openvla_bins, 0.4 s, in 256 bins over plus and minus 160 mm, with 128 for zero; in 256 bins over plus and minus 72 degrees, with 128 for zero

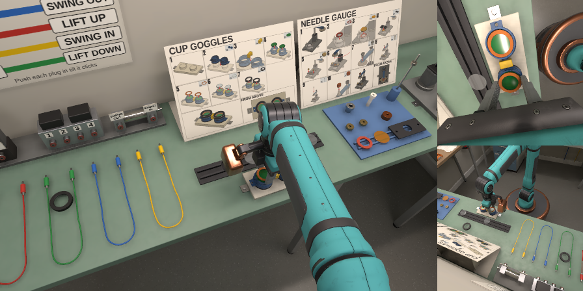R 132 77 899, -3 60 80, 36 75 -55, 45. Camera 821, 3 -60 -80

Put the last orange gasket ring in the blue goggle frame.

128 128 128 128 128 128 91
